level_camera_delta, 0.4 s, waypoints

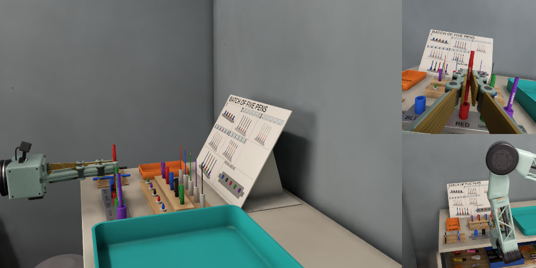R -249 303 995, 95 0 30, 30 0 -95, 8. Camera 1223, 0 21 98, 100 1 0

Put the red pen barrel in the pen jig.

R500512500500500500492
